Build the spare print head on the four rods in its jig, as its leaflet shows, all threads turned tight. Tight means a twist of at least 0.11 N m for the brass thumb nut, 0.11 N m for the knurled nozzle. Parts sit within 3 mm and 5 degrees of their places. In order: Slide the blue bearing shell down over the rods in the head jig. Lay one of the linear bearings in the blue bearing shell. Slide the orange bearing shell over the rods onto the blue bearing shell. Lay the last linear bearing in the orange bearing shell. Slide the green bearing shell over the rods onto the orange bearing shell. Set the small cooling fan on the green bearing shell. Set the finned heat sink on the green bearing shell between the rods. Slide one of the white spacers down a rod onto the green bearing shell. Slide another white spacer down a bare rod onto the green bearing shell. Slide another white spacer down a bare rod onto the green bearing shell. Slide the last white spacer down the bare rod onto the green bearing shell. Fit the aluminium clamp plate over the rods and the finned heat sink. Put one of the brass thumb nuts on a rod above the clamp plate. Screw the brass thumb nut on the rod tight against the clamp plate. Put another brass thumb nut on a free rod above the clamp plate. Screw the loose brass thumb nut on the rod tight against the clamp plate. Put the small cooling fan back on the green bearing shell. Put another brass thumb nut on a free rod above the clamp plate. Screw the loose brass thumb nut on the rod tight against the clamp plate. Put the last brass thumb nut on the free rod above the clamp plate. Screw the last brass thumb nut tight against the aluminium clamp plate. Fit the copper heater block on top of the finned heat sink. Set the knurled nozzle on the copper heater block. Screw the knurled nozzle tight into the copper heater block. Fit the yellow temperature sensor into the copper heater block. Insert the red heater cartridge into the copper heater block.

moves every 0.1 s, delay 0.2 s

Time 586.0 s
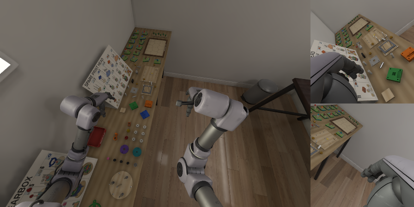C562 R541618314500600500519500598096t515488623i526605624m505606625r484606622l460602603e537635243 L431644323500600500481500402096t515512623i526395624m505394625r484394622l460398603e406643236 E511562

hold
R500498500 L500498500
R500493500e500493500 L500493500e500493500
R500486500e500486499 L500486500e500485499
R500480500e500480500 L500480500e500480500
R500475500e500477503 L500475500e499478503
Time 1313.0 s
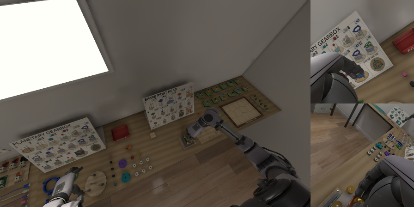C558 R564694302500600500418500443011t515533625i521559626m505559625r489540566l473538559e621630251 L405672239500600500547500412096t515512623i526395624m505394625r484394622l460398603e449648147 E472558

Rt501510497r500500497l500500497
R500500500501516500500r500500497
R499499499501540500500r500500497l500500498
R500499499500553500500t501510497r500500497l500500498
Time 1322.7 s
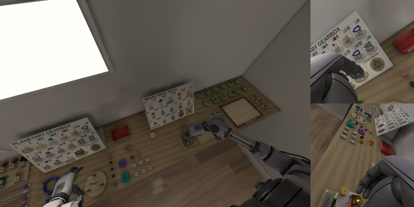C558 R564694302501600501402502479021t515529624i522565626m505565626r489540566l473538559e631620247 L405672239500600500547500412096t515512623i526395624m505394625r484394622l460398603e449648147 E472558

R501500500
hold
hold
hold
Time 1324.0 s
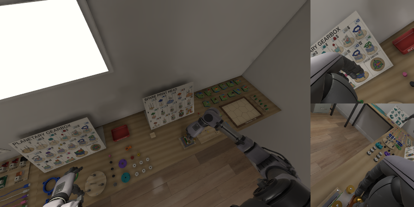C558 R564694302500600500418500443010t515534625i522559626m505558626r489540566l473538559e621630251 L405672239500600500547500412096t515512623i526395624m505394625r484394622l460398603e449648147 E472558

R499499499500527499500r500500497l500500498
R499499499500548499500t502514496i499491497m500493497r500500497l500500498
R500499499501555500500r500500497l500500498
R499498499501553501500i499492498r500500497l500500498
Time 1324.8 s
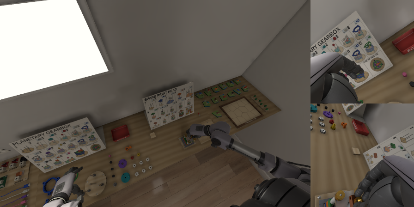C558 R564694302501600499410501544008t514535625i521558626m505558625r489540559l473538554e635617237 L405672239500600500547500412096t515512623i526395624m505394625r484394622l460398603e449648147 E472558

R500501499501559499500t503514495r500501499l500501498
R499500499501562499500
R498500500501562499500
R499500500501562499500r500501499l500501499
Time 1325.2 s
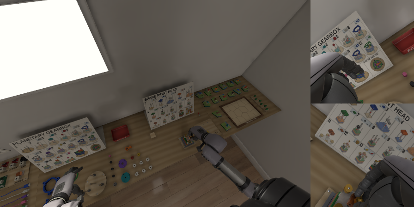C558 R564694302499600499472501596008t515535624i521558626m505558625r488542557l472539552e616635211 L405672239500600500547500412096t515512623i526395624m505394625r484394622l460398603e449648147 E472558

R499499501500560498500
R500499501499560498500
R499499501500562499500
R500500501500560499500
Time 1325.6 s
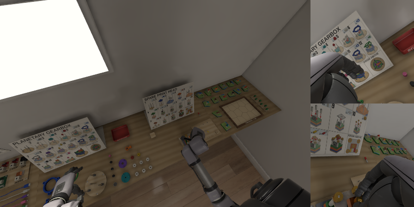C558 R564694302499600500558501581008t515535624i521558626m505558625r488543556l472540550e580649203 L405672239500600500547500412096t515512623i526395624m505394625r484394622l460398603e449648147 E472558

R501500501500548499500
R500500501499525499500
hold
Rt502512496i499493497m500495497
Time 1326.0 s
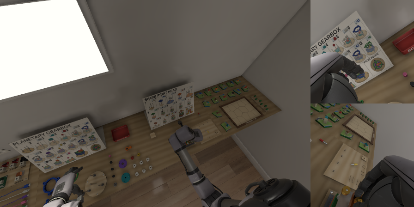C558 R564695303499600501598501521008t515535624i521558626m505557625r488543555l472540550e564654218 L405672239500600500547500412096t515512623i526395624m505394625r484394622l460398603e449648147 E472558

Rt502510497i500495498m500496498
R500500499500497499500t501505498i500497499m500498499
R500499499500491499500t500501500i500500501m500500501
R500499499500477500500t501500500m500501500
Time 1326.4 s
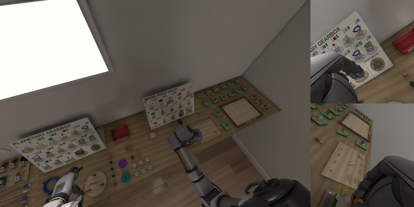C558 R563695303499600500598501519008t515534624i521558625m505557625r488543555l472540550e563655220 L405672239500600500547500412096t515512623i526395624m505394625r484394622l460398603e449648147 E472558

R501498500500459501500t500499500i500501500
R501498499500447500500m500501499
R500498499500441500500t500499500i500501499
R500499499500441501500t500496499i500505499m500505500r500500501
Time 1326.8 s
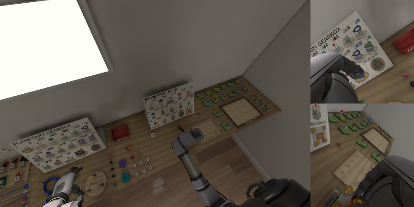C558 R564694302500600500581500559012t515532625i521559626m505559625r488543555l472540550e567653212 L405672239500600500547500412096t515512623i526395624m505394625r484394622l460398603e449648147 E472558

R500500499501440501500t500496500i501506500m500506501r500498505l500499504
R501500499501441501500t500498500i500504500m500504500r500497506l500499505
R500499500500441501500r500498506l500499505
R501499501500442501500r500500505l500499504
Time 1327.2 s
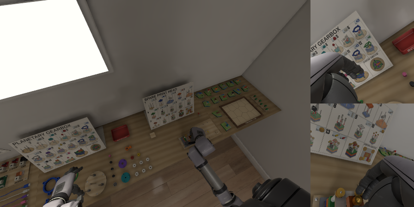C558 R563694302501600500507500600020t515529624i522565626m505564626r488541559l472540553e590646202 L405672239500600500547500412096t515512623i526395624m505394625r484394622l460398603e449648147 E472558

R501499501500440501500r500500504l500499504
R501499501499442501500l500499503
R499498501499445501500
R498498500499447501500
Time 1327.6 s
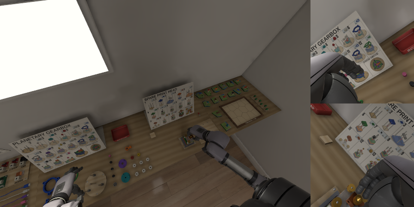C558 R564694302502600500429501570021t515529624i522565626m505564625r489540565l473538558e625628219 L405672239500600500547500412096t515512623i526395624m505394625r484394622l460398603e449648147 E472558

R499499500499447501500
R499499500498446501500
R500500501498443501500
R501502501499448501500
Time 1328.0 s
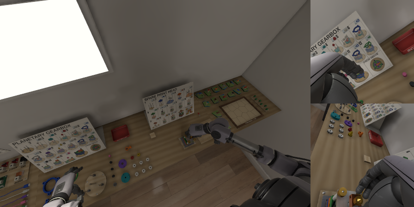C558 R564694302502600501400502499021t515529624i522565626m505564625r489540566l473538559e635616243 L405672239500600500547500412096t515512623i526395624m505394625r484394622l460398603e449648147 E472558

R500501501499468501500
hold
R502500500499498499500
hold
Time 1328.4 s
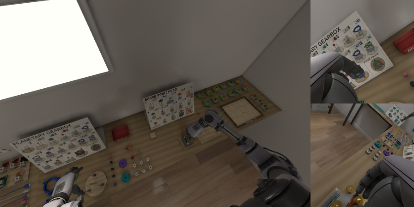C558 R564694303500600501417500444021t515529624i522565626m505564625r489540566l473538559e622629250 L405672239500600500547500412096t515512623i526395624m505394625r484394622l460398603e449648147 E472558

R499500500
Rt500502500i500497500m500498500
Rt500505500i499494500m500495500
Rt500505500i499494500
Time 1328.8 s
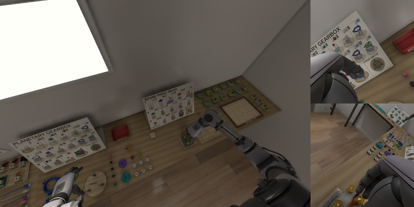C558 R564695302500600500418500443021t515529624i522565626m505564625r489540566l473538559e621630251 L405672239500600500547500412096t515512623i526395624m505394625r484394622l460398603e449648147 E472558

Rt500505500i499494500m500495500
Rt500504500i500495500m500495500
Rt500499500i500499499m500498500
Rt501506498i500495498m500499499
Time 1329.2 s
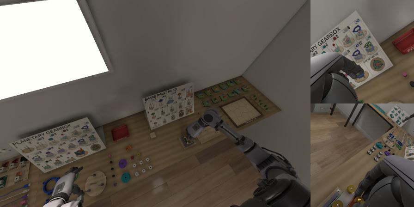C558 R564695302500600500418500443010t515533625i521559626m505559625r489540566l473538559e621630251 L405672239500600500547500412096t515512623i526395624m505394625r484394622l460398603e449648147 E472558

Rt501512496i499493497m500497497r500500498l500500498
R500500500500505500500t501511497r500500497
R499499500500527500500m500496498r500500497l500500497
R499498499500548500500r500500497
R500498499500555500500t502510497r500500497l500500498
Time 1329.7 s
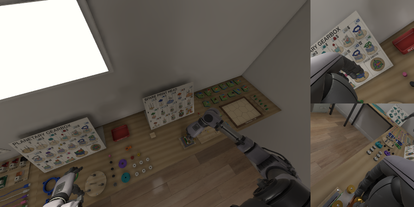C558 R564695302500600500416500446009t515535624i521558626m505558625r489540564l473538558e622629251 L405672239500600500547500412096t515512623i526395624m505394625r484394622l460398603e449648147 E472558

R498498499501554501500t502512496i499492498m500495498r500500497l500500498
R498499500501553501500t502513496m500494498r500501497l500500498
R500499500501553501500i499492497r500501497l500501498
R501500500501555500500l500501498
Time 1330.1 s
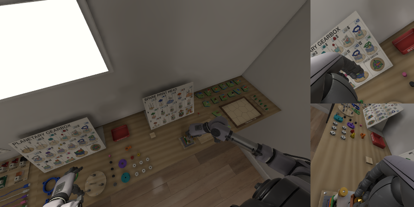C558 R564694302501600499400501506008t514535624i521558625m505558625r489540560l473538555e635616242 L405672239500600500547500412096t515512623i526395624m505394625r484394622l460398603e449648147 E472558

R500501500501558500500r500501498l500501498
R499501500502560499500
R499500499501562499500
R499500499501561499500r500501499l500501499
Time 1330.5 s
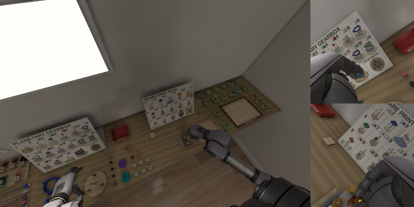C558 R564694302499600499442501582008t514535624i521557625m505558625r488541557l473539552e624629218 L405672239500600500547500412096t515512623i526395624m505394625r484394622l460398603e449648147 E472558

R499500500500560499500
R499500501500561499500
R500499501500561498500
R500499501500561498500
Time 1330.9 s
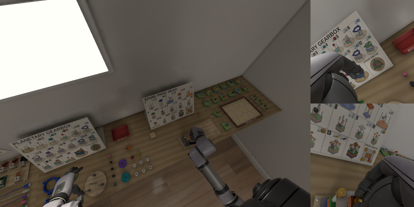C558 R563694302499600500528501596008t514535624i521557625m505558625r488542555l472540551e588647202 L405672239500600500547500412096t515512623i526395624m505394625r484394622l460398603e449648147 E472558

R500500501500562499500
R500500501500547499500
R500500500499523499500t503513496
hold
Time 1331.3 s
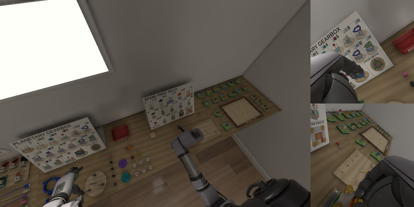C558 R563695302499600501588501548008t514535624i521557625m505558625r488543555l472540551e565654214 L405672239500600500547500412096t515512623i526395624m505394625r484394622l460398603e449648147 E472558

Rt503509497i500495498m500497498
hold
R500499500500497500500t501505498i500497499m500498499
R500499500500491500500t499500500i500499500m500499500
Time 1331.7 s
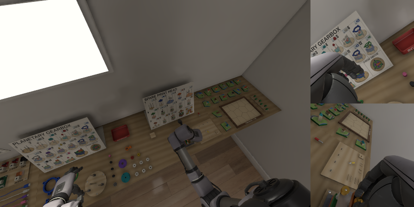C558 R563695302500600500598500519008t515535624i521558625m505558625r488543555l472540551e563654220 L405672239500600500547500412096t515512623i526395624m505394625r484394622l460398603e449648147 E472558

R500499500500477500500t499500500i500499500m500500501
R500498500500459500500t500499500i500501500m500501500
R501498499500446500500
R501498499500442500500t500499500i500501500m500502500
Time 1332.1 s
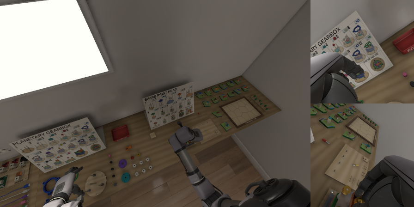C558 R563695303499600500594500534011t514533624i521559626m505559625r488543555l472540551e564654216 L405672239500600500547500412096t515512623i526395624m505394625r484394622l460398603e449648147 E472558

R500499499501440500500t500495500i500505500m500505500r500500501
R500499499501441501500t500496500r500498505l500499504
R500499499500442501500t500498500r500498507
R501499500500441501500r500498506l500499505
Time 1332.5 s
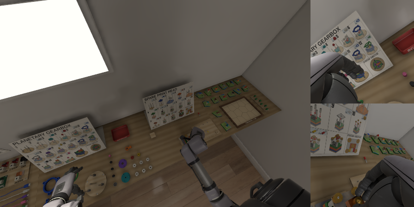C558 R563694302501600499538500592015t515531624i522561626m505562625r488543555l472540551e582649203 L405672239500600500547500412096t515512623i526395624m505394625r484394622l460398603e449648147 E472558

R501500500500440501500r500499505l500499504
R501499500500442502500r500500504l500499504
R500499501499443502500
R500499501499445501500
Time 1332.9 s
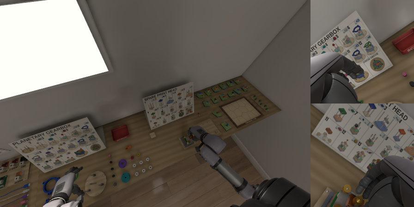C558 R564694302501600500455501589020t515529624i522564626m505564625r489540563l473538557e617634212 L405672239500600500547500412096t515512623i526395624m505394625r484394622l460398603e449648147 E472558

R499498501499446501500
R499498500499447501500
R498498500499446501500
R500501500499443501500
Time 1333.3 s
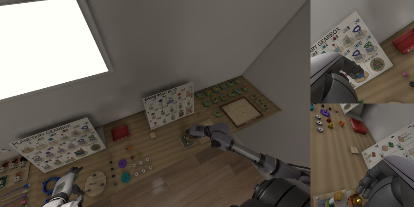C558 R564694302501600500404501529020t515529624i522564626m505564625r489540566l473538559e635616239 L405672239500600500547500412096t515512623i526395624m505394625r484394622l460398603e449648147 E472558

R501503501499446501500
R501501501499467501500
hold
R501500500499498499500
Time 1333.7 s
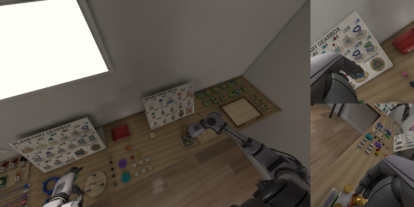C558 R564695303500600501412500452020t515529624i522564626m505564625r489540566l473538559e624627250 L405672239500600500547500412096t515512623i526395624m505394625r484394622l460398603e449648147 E472558

hold
R499500500
Rt500502500i500496499m500498500
Rt500505500i499493499m500495500
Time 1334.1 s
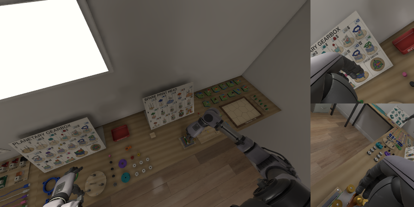C558 R564695303500600500418500443020t515529624i522564626m505564625r489540566l473538559e621630251 L405672239500600500547500412096t515512623i526395624m505394625r484394622l460398603e449648147 E472558

Rt500505500
Rt500505500i500498500m500495500
Rt500502500i500502500m500495500
Rt500499500m500495500
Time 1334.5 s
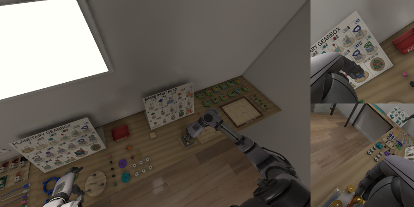C558 R564695302500600500418500443012t515533624i522560625m505560625r489540566l473538559e621630251 L405672239500600500547500412096t515512623i526395624m505394625r484394622l460398603e449648147 E472558

Rt501504499i500497499m500499499
Rt501509497i500495499m500498498r500500498l500500499
R500500500500506500500t501508498r500500497l500500497
R499499499500527500500t500508498r500500497
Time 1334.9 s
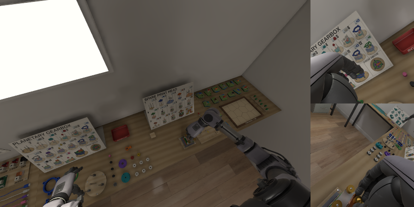C558 R564694302500600500418500443011t515533625i522561625m505557626r489540566l473538559e621630251 L405672239500600500547500412096t515512623i526395624m505394625r484394622l460398603e449648147 E472558

R499499499500548499500t501508498i500495499m500496499r500500497l500500498
R500499499500556499500t501510497i500494498m500496498r500500497l500500498
R498498499501554501500t502512496i499493498m500495497r500500497l500500498
R498498499501552501500t502513496m500494497r500501497l500500498
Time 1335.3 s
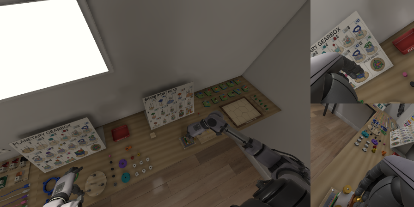C558 R564694302501600500403501476009t514535624i522560625m505558625r489540562l473538556e629622248 L405672239500600500547500412096t515512623i526395624m505394625r484394622l460398603e449648147 E472558

R500499500501552501500m500495498r500501497l500501498
R500500500502554501500l500501498
R500501499502557500500r500501498l500501498
R500501499501559499500
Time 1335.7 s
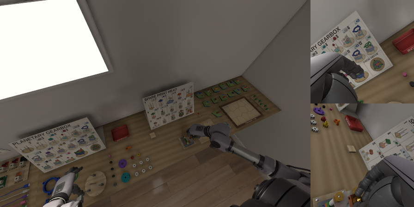C558 R564694302501600498410502544008t514536624i522560625m505557624r488541559l473538554e633620232 L405672239500600500547500412096t515512623i526395624m505394625r484394622l460398603e449648147 E472558

R499500499501562499500
R498500500501562499500i499492497r500501499l500501499
R498500500500562499500
R499500501500561499500
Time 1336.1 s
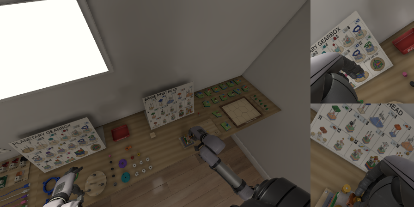C558 R564694302499600499483501599007t514536624i522560626m505557625r488542556l472539552e606640206 L405672239500600500547500412096t515512623i526395624m505394625r484394622l460398603e449648147 E472558

R500499501500561499500
R500499501500561499500
R500501501500562499500
R500501501500547498500
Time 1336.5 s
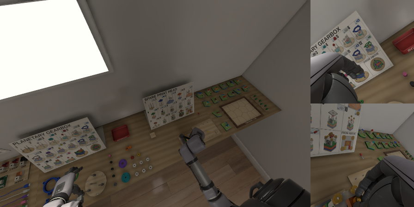C558 R563694302499600500566501575007t514536624i522559625m505557625r488543556l472540551e574651206 L405672239500600500547500412096t515512623i526395624m505394625r484394622l460398603e449648147 E472558

R500500501499524498500
hold
hold
hold
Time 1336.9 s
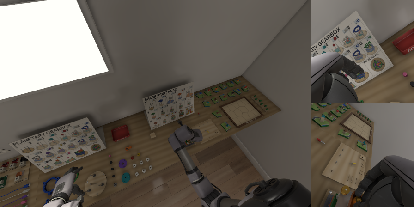C558 R563695302500600501598500519007t514536624i522559625m505556625r488543556l472540551e563654219 L405672239500600500547500412096t515512623i526395624m505394625r484394622l460398603e449648147 E472558

R500500500500495500500t502506498i500496499m500498499
R501500500500486500500t500499500i500499500m500499500
R501500500500469500500i500501500m500501500
R500499500500454500500
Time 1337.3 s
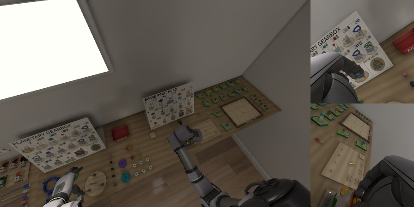C558 R563695302500600500598500520007t514536624i522559625m505557625r488543556l472540551e563654219 L405672239500600500547500412096t515512623i526395624m505394625r484394622l460398603e449648147 E472558

R500499499500446500500t500500499i500501500m500502500
R500499499500445501500i500501500m500502500
R500499499501444501500t500495500i500505500m500505500
R500499499501444501500m500505500r500498505l500499504
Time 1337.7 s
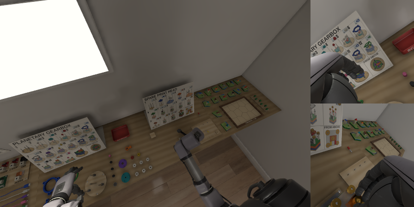C558 R563694302500600499569500573011t514533624i522561625m505558625r488543556l472540551e572651207 L405672239500600500547500412096t515512623i526395624m505394625r484394622l460398603e449648147 E472558

R500500499500445501500i500503500m500504501r500499505
R501500500500444501500t501499500r500499505l500499505
R501499501500444501500i500499500m500501500r500499505l500499504
R501498501500444501500m500501500r500499505l500499504
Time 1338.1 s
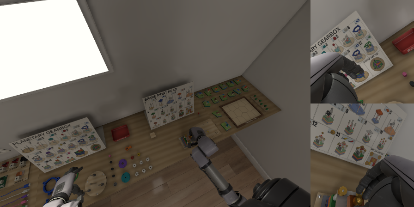C558 R563694302501600500504500600020t514529624i522565625m505563625r488542558l472539553e600643204 L405672239500600500547500412096t515512623i526395624m505394625r484394622l460398603e449648147 E472558

R500500500499445501500r500499504
R501502500499450501500
R500501500499467502500
hold
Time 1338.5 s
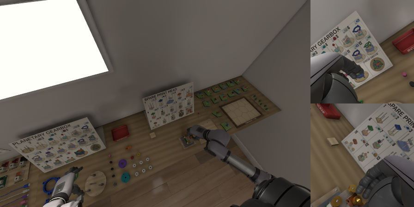C558 R564694302501600500422501563020t515529624i522564625m505564625r489540565l473538559e630624225 L405672239500600500547500412096t515512623i526395624m505394625r484394622l460398603e449648147 E472558

hold
hold
R500500501500500500500
hold
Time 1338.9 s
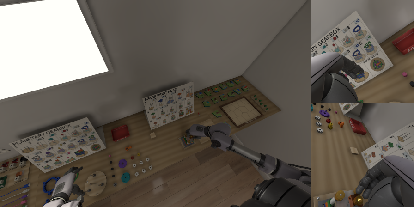C558 R564695302500600500408500538021t515529624i522564625m505565625r489540566l473538559e635617236 L405672239500600500547500412096t515512623i526395624m505394625r484394622l460398603e449648147 E472558

Rt500501500i500498500m500498500
Rt500504500i500495500m500495500
Ri500495500m500495500
Rt500504500i499494500m500495500
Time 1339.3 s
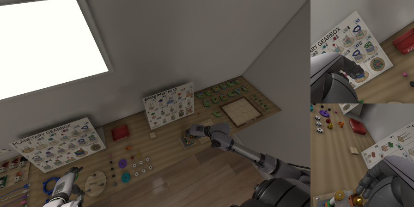C558 R564695302500600500408500538020t515529624i522564625m505564625r489540566l473538559e635617236 L405672239500600500547500412096t515512623i526395624m505394625r484394622l460398603e449648147 E472558

Rt500503500i499494500m500495500
Rt500499501i500499500m500495500
Rt500499500i500500499m500494500
Rt501512496i499492497m500495497r500500499l500500499
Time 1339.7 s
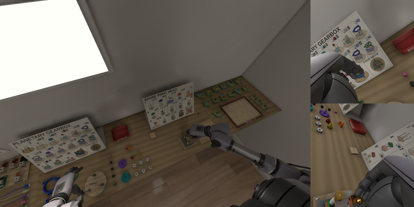C558 R564695302500600500408500538011t515533624i521559626m505558626r489540566l473538559e635617236 L405672239500600500547500412096t515512623i526395624m505394625r484394622l460398603e449648147 E472558

Rt502523492i499486496m500492495r500500497l500500497
Rt502525490i499485495m500491494
Rr500500497l500500498
Rt503523491i499485494m500490495r500500497l500500498
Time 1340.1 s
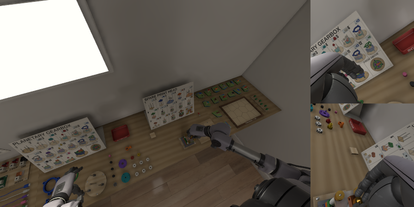C558 R564695302500600500408500538007t515534624i521557626m505555625r489540565l473538558e635617236 L405672239500600500547500412096t515512623i526395624m505394625r484394622l460398603e449648147 E472558

Rr500500497l500500498
Rr500500497l500500498
hold
Rt504523491r500501497l500501498
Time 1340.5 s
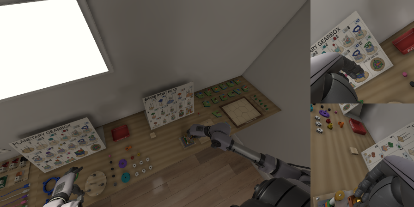C558 R564695302500600500408500538007t514535624i521557626m505555625r489540561l473538555e635617236 L405672239500600500547500412096t515512623i526395624m505394625r484394622l460398603e449648147 E472558

hold
hold
R500501500500507500500r500501499l500501498
R500501500500515500500
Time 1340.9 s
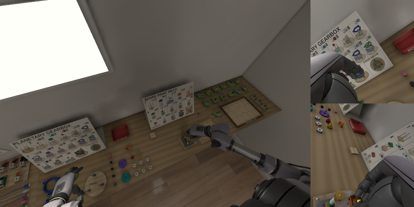C558 R564695302500600500408500538007t515535624i521557626m505555625r488541557l473539553e635617236 L405672239500600500547500412096t515512623i526395624m505394625r484394622l460398603e449648147 E472558

R500501499500519500500t504524490i499484493m500490494r500501499l500501499
R501501499500519499500t504528488i499482492m500488493r500501499
R500501500500519499500t505531486i498481492m500487492
R500501500500519500500t505532485i498480492m500486492
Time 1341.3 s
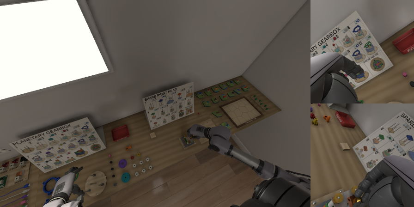C558 R564695302500600500418500557006t515535624i521557626m505555625r488542556l472540551e633620230 L405672239500600500547500412096t515512623i526395624m505394625r484394622l460398603e449648147 E472558

R500501500500519500500
R501501499500520500500i498480491
R500501499501520500500
R500501499500519499500
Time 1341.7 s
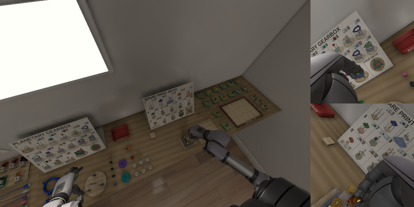C558 R564695302500600499437500577006t514535624i521557626m505555625r488543556l472540551e627627221 L405672239500600500547500412096t515512623i526395624m505394625r484394622l460398603e449648147 E472558

R500501500500519499500
R500501500500520500500
R500501500500519500500
R500501500500519499500
